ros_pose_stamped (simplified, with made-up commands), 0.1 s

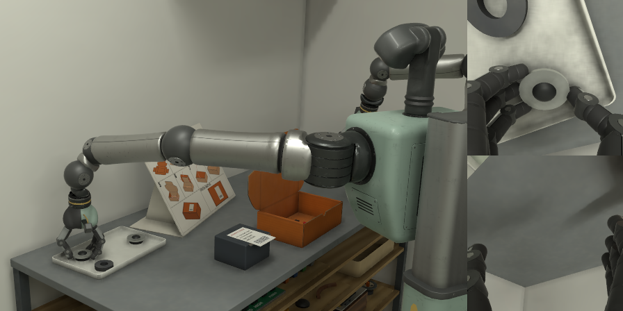R 606 -273 220, 34 -3 -94, 8 100 -1, 126, tips 0 -76 145, 23 73 147, 0 74 147, -23 74 147. L 570 684 23, 9 -1 -100, 5 100 0, 48, tips 0 32 144, 23 -26 145, 0 -33 147, -23 -22 146. Base. Camera -941 971 721, 86 -43 -27, -44 -90 2
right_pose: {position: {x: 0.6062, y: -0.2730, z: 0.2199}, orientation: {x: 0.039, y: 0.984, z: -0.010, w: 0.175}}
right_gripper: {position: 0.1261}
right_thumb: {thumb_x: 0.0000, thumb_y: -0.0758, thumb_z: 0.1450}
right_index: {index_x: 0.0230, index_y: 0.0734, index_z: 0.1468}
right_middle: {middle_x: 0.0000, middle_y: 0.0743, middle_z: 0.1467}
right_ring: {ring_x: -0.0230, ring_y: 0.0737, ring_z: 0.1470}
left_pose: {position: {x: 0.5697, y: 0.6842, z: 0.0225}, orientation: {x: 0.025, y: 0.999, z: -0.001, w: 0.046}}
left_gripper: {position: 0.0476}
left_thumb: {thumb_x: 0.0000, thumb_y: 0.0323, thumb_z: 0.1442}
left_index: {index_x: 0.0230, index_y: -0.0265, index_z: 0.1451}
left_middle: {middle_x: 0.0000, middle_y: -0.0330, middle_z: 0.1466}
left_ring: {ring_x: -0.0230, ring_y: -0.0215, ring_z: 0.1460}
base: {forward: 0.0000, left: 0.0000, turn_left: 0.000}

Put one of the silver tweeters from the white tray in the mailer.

right_pose: {position: {x: 0.6069, y: -0.2720, z: 0.2196}, orientation: {x: 0.039, y: 0.984, z: -0.011, w: 0.175}}
right_thumb: {thumb_x: 0.0000, thumb_y: -0.0758, thumb_z: 0.1453}
right_index: {index_x: 0.0230, index_y: 0.0738, index_z: 0.1466}
right_middle: {middle_x: 0.0000, middle_y: 0.0743, middle_z: 0.1466}
right_ring: {ring_x: -0.0230, ring_y: 0.0741, ring_z: 0.1468}
left_pose: {position: {x: 0.5699, y: 0.6867, z: 0.0373}, orientation: {x: 0.026, y: 0.999, z: 0.002, w: 0.047}}
left_gripper: {position: 0.0326}
left_thumb: {thumb_x: 0.0000, thumb_y: 0.0129, thumb_z: 0.1391}
left_index: {index_x: 0.0230, index_y: -0.0202, index_z: 0.1440}
left_middle: {middle_x: 0.0000, middle_y: -0.0161, middle_z: 0.1433}
left_ring: {ring_x: -0.0230, ring_y: -0.0116, ring_z: 0.1434}
base: {forward: 0.0000, left: -0.0001, turn_left: 0.000}
